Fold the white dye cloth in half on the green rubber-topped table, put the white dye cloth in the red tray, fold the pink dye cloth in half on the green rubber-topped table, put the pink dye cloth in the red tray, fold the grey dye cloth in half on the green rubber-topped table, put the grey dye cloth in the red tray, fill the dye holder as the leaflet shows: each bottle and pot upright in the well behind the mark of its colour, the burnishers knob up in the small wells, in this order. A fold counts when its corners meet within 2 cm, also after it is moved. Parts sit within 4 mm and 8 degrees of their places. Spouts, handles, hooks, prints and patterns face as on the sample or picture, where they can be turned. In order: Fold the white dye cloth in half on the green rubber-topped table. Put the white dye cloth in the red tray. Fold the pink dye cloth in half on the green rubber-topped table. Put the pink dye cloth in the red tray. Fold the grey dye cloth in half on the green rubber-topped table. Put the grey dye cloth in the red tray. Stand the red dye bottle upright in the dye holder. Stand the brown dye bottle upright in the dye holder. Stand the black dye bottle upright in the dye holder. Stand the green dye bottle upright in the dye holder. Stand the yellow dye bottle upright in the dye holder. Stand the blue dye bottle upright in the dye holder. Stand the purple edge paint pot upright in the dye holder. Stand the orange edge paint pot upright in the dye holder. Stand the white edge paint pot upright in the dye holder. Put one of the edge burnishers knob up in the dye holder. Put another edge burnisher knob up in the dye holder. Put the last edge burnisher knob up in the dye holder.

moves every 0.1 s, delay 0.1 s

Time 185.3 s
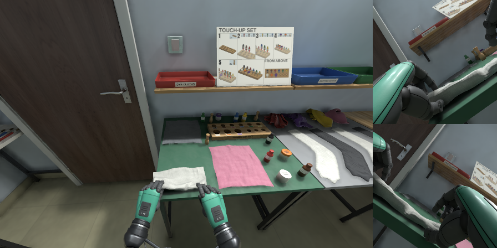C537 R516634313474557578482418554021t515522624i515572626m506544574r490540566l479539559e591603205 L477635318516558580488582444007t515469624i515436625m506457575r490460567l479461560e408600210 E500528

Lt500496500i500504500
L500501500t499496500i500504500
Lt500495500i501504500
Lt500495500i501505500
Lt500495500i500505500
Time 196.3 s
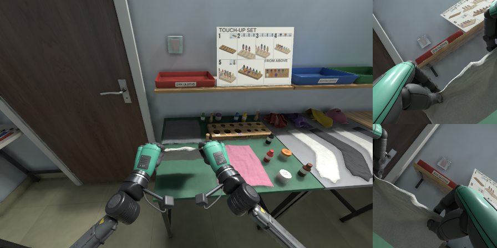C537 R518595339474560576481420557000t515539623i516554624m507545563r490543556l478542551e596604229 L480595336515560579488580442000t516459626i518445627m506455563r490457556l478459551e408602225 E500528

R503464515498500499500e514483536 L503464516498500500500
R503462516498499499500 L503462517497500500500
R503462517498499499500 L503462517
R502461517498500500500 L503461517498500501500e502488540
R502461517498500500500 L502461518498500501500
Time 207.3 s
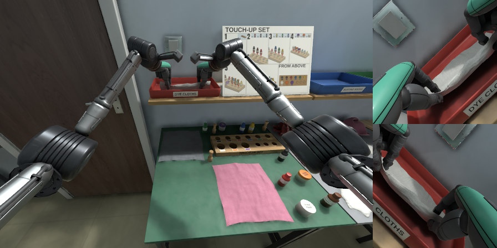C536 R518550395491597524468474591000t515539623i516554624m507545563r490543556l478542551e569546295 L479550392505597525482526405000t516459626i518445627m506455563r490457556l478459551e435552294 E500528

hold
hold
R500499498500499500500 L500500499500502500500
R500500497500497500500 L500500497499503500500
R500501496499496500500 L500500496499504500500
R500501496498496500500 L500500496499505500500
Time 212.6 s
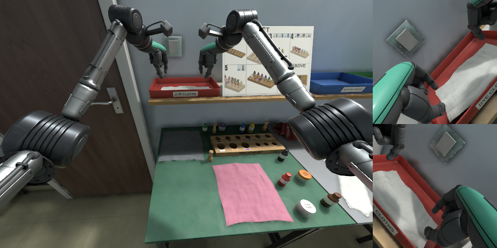C536 R520534390490597521461477589016t515525624i515569625m506544574r490540566l479539560e568537296 L476534387506597522473523406017t515475624i515431625m506456575r490460566l479461559e434543295 E500528

R503492496 L494492495
R502495498 L496496497
hold
hold
hold
R500500489502500501500t500499500i499501500 L500499489502499500500t500501500i500499500
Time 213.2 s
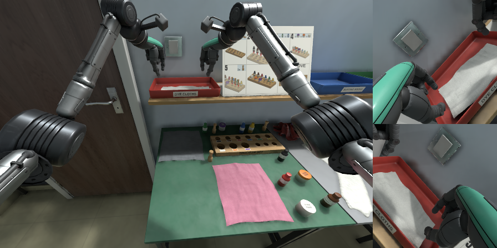C536 R521531389490597521461477589016t515525624i515569625m506544574r490540566l479539560e569536296 L474531386506597522473522406017t515475624i515431625m506456575r490460566l479461559e432542295 E500528

R500500478504501501500t500498500i499502500e523517495 L501500478504499500500t500502500i500498500
R501501471504501502500 L501501471505498499500
R501501470504501502500t500497500i500502500 L501501470505498499500t500503500i500497500e481520492
R501502470505502502500 L500502469505499499500
R501503469505502502500t500497500i500503500 L500504469505499499500t500503500i499497500
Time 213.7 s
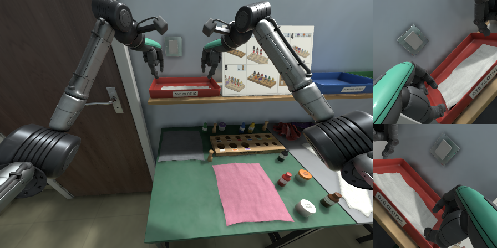C536 R521531379488596527462471588019t515523624i515571625m506544574r490540566l479539560e579544293 L474531375507596529476530408020t515477624i515429625m506456575r490460566l479461559e426551292 E500528

R501504467505502503500 L500504467506498498500
R501505466506502503500t500497500i500503500 L501505466506498498500t500502500i499498500
R501507465507502503500 L501506465507498498500i500498500
R501509465507501503500t500498500i500502500 L501508466507498498500t500502500i500498500
R501516466507501503500 L501516466508499498500
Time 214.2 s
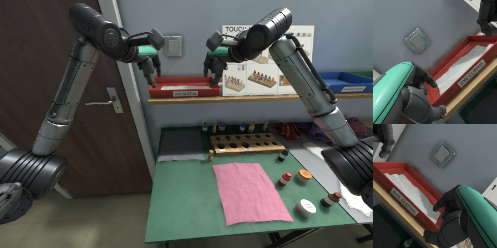C536 R522534360485590540468457585025t514519624i515575625m506544574r490540566l479539560e593556284 L474533357509590542480543412025t515480624i515425625m506456575r490460566l479461559e415564284 E500528

R501523466508501503500t501498500i500502500 L501524467508499498500t500503500i500498500
R501532466508501503500e526525468 L501533467509499498500
R501539466508501503500t500497500i500502500e527525462 L501539468509499498500t500503500i500497500
R501545468509501503500t500498500i500502500e525526457 L501545470509499499500
R500547471509501503500t500497500i500503500e521525455 L501547473509499499500t500503500i500498500
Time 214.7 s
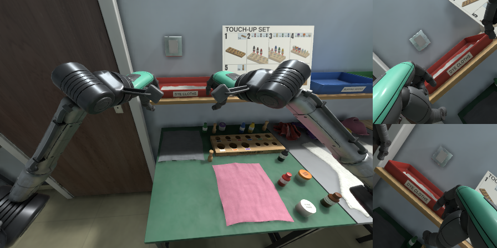C536 R522549343481582554473443577029t515516624i515577625m506544574r490540566l479539560e606570266 L475549340511582557484558420030t514484624i515422625m506456575r490460566l479461559e405581265 E500528

R500546475508501503500e517522456 L502544477508499498500
R500540479507501503500e512517460 L502528487
R500525487504501502500e507510475 L501511496501500500500
R500509496e502504492
R500502500500500500500
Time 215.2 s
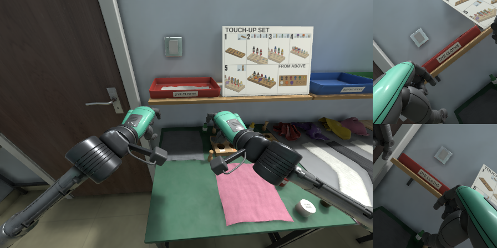C536 R522567334479574564477433570032t515514624i515580625m506544574r490540566l479539560e611577251 L475563334512576564486565426032t514486624i515421625m506456575r490460566l479461559e399586253 E500528

R500500501
hold
hold
hold
B499499500
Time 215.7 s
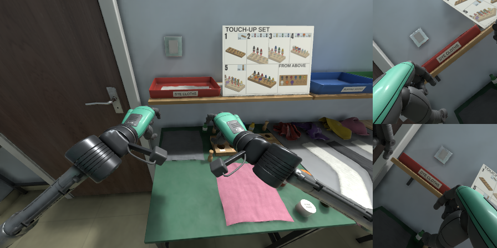C536 R522568333478574564477433570032t515514624i515580625m506544574r490540566l479539560e612577251 L475563333511576564486565425033t514486624i515421625m506456575r490460566l479461559e400587251 E500528

B496495500
B492489500
B488483500
B484477500
B480472500
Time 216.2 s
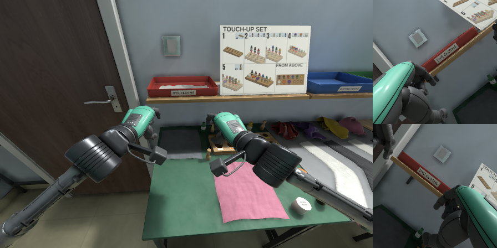C536 R524567334480574564477433571032t515514624i515580625m506544574r490540566l479539560e614577249 L477563334512576564485565426033t514486624i515421625m506456575r490460566l479461559e402586252 E500528

B477467500
B474464500
B472461500
B470459499
B469457499
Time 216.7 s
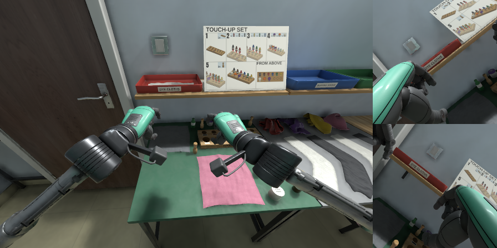C536 R531569333479574564477433570032t515514624i515580625m506544574r490540566l479539560e623579248 L484565334512576564485565425033t514486624i515421625m506456575r490460566l479461559e411588251 E500528

B468456500
B469455500
B469456500
R500500500 B470458500
B472461500
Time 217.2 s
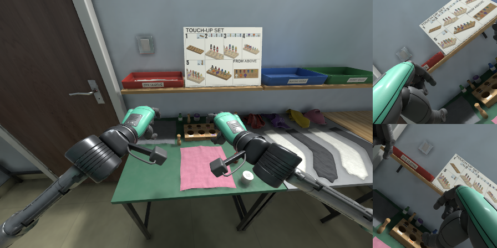C536 R526568331479574564477433570032t515514624i515580625m506544574r490540566l479539560e615578248 L479564331512576564485565426033t514486624i515421625m506456575r490460566l479461559e403587250 E500528

B475464500
B477468500
B480473500
B484478499
B488483499
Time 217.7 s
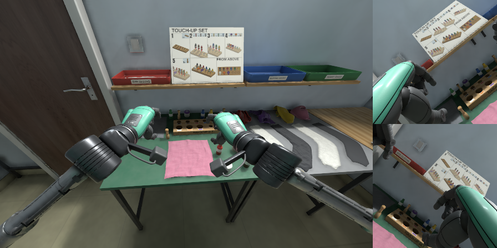C536 R522568330479574564477433570032t515514624i515580625m506544574r490540566l479539560e612578246 L475564330511576564485565426033t514486624i515421625m506456575r490460566l479461559e400587248 E500528

B492489500
hold
hold
hold
hold
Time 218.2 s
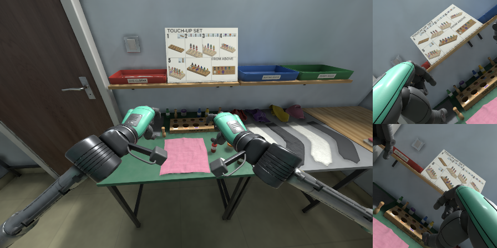C536 R521566335480574564478433571032t515514624i515580625m506544574r490540566l479539560e609576251 L474562336513576564484565426033t514486624i515421625m506456575r490460566l479461559e398585256 E500528

hold
hold
hold
hold
R500506500501501500500t500498500i500501500 L500507500501500500500i500498500
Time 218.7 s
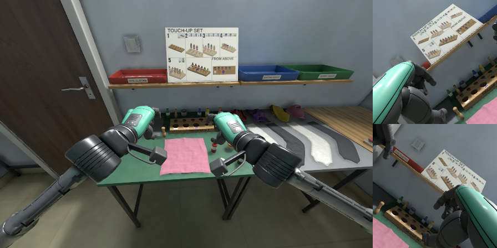C536 R519567336479574564478433571032t515514624i515580625m506544574r490540566l479539560e607576252 L473562337512576564485565426033t514486624i515421625m506456575r490460566l479461559e396586256 E500528

R500511500502501501500t500497500i500502500 L501514499503499499500t500502500i500497500
R500515499503501501500t500495500i500505500 L501518499504499499500t500505500i500494500
R500515499504501501500t500498500i500502500 L501519499504499499500t500503500i500498500
R500517500504501501500t500497500i500503500 L501520499504498500500t501504500i500497500
R500518500504502501500 L501522499504498499500t501502500
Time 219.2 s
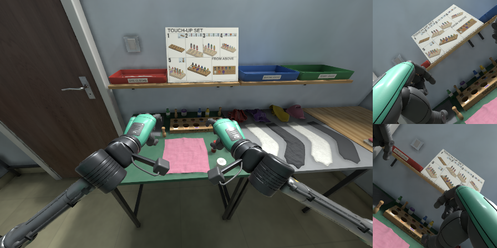C536 R520573336480570568480429568038t515510624i515583625m506544574r490540566l479539560e607581246 L473570337512572568486569429038t514490624i515417625m506456575r490460566l479461559e396589248 E500528

R500520500504502501500t500498500i500502500 L501524499504499499500i500498500
R500522500504502501500t500498500i500502500 L501525498505499499500t500501500e500506480
R500525500505502501500 L501527498506498499500t500501500i500499500e502507479
R500526500505502502500 L501529498506498499500t500502500i500499500
R500528500505502502500e491513481 L500532497506498499500
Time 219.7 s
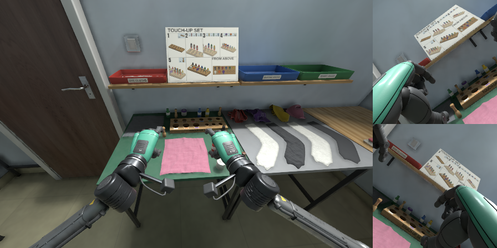C536 R520583336481565573483424563042t515508624i515586625m506544574r490540566l479539560e604586240 L473582336511566574489575435041t515492624i515415625m506456575r490460566l479461559e396592239 E500528

R500530499506502501500t500499500i500501500e489514481 L500533497506498499500i501498500
R500532499505502501500e487515481 L500535497506498499500
R501533499504502501500t500498500i500502500e487514482 L500535496505498499500t500501500i500498500
R501534498t500499500e489510484 L500535495
R501535496t500499500e491507486 L499535494501500500500t500502500
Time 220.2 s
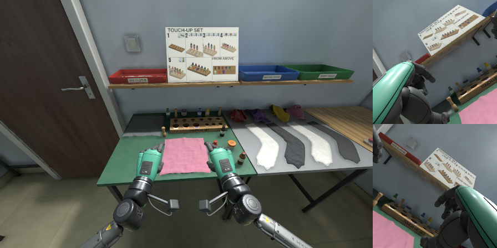C536 R520599336482558579487419557044t515507624i515587625m506544574r490540566l479539560e598593230 L474599335510558581493581442044t515493624i515413625m506456575r490460566l479461559e401597227 E500528

R502535495t500499500e493505488 L498535494
R503535495i500501500e494504491 L498535494i500499500
R503534496t500499500e495504494 L499534495
R502533496t500499500i500501500e495504497 L499533496
R501532497 L499532497
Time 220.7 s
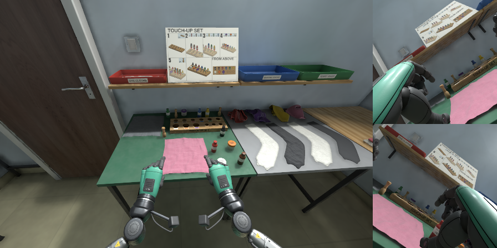C536 R521618334482557580487418556046t515505624i515588625m506544574r490540566l479539560e594596224 L473618331510557581493582443046t515495624i515412625m506456575r490460566l479461559e403598222 E500528

R500531499 L499530499
R500529501 L499529501
R500527502 L499527502
R501522503 L500523502
R500517504 L500517504
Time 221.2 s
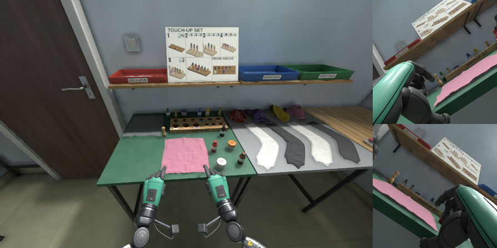C536 R521635334482557580487418556046t515505624i515589625m506544574r490540566l479539560e590599226 L473635331510557581493582443046t515495624i515411625m506456575r490460566l479461559e407601224 E500528

R499512508 L500512509
R499509512 L499509514
R500507516 L499506518
R500504517 L499505518
R500502511 L500502512
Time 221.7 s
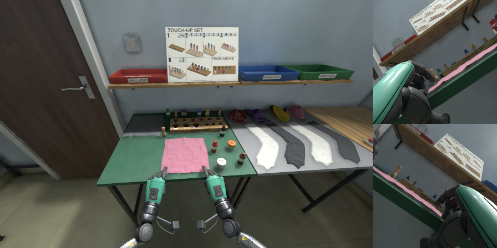C536 R521641339482557580487418556046t515505624i515589625m506544574r490540566l479539560e587600231 L473640337510557581493582443046t515495624i515411625m506456575r490460566l479461559e409602228 E500528

hold
hold
Rm500500501
hold
Rm500499501
R500499500499500500500 L500499500498500500500
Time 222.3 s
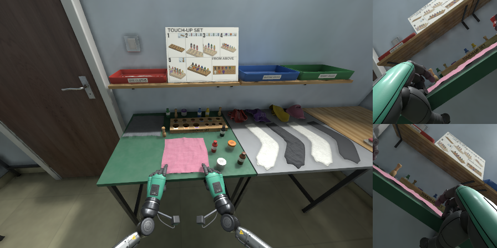C536 R521641341482558580487418556046t515505624i515589625m506544574r490540566l479539560e586601232 L473641340510557581493582443046t515495624i515411625m506456575r490460566l479461559e410602230 E500528

R501498499497500499500 L500498499496500500500
R501497498494500499500 L500497498494500501500
R501496498492500499500 L500496498492499501500
R500495498490500498500 L500495498490499501500
R500496498489500497500m500501499 L500496498488500501500
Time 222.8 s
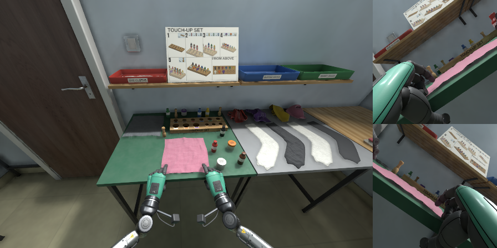C536 R521640341483565574486424564046t515505624i515589625m506543575r490540566l479539560e587601229 L473640339509566575492575435046t515495624i515411625m506456575r490460566l479461559e410603227 E500528

R500497498489500497500 L500497498489501501500
R500498498490500498500 L500498499489500501500
R500499499491500498500 L500499499490500501500
R500500499492500498500 L500499499492500501500
R500500499494500499500 L500500499495500501500
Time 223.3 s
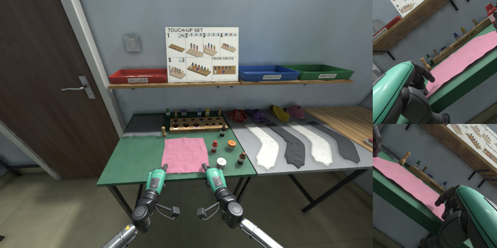C536 R522640339486578561483438576046t515505624i515589625m506544574r490540566l479539560e591598232 L472640337508579561491561422046t515495624i515411625m506456575r490460566l479461559e408601228 E500528

hold
hold
hold
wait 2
R500500501 L500500501
hold
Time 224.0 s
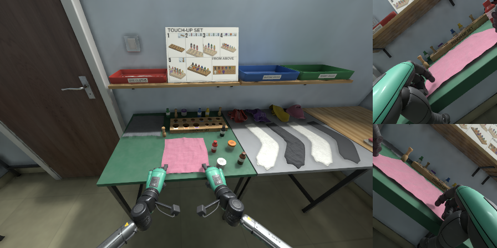C536 R522640339486581558483441579046t515505624i515589625m506544574r490540566l479539560e591598233 L472640337507581558490559420046t515495624i515411625m506456575r490460566l479461559e407601229 E500528

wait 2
R500500500
L500501500
R500501500
L500502500
L500502500
R500500500 L500502500
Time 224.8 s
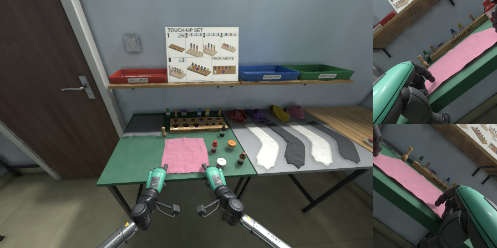C536 R522640339487581558483441579046t515505624i515589625m506544574r490540566l479539560e591598233 L472641337507581558491559420046t515495624i515411625m506456575r490460566l479461559e408601229 E500528

L500502500
hold
R500501500 L500501500
L500502500
hold
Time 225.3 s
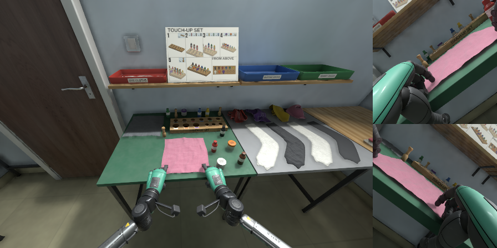C536 R522641339486581558483441579046t515505624i515589625m506544574r490540566l479539560e591598233 L472641338507581558490559420046t515495624i515411625m506456575r490460566l479461559e408601229 E500528

L500502499
R500500500
R500501500 L500502500
Li500501501
hold
